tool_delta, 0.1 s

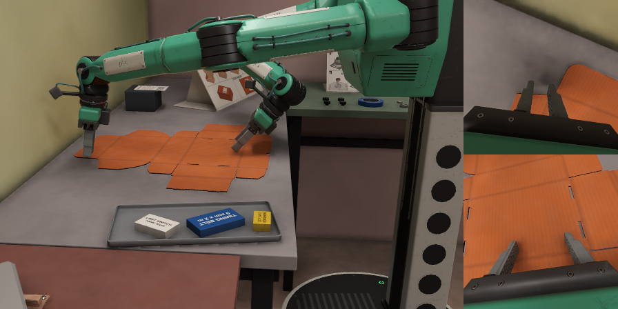R 23 446 1416, -66 75 6, 12 2 99, 80. L -366 428 1282, -16 99 -1, -9 0 100, 24. Base. Camera 465, 0 32 95, 100 -1 0

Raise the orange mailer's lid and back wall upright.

R492501507500500500501 L495498515500500500500
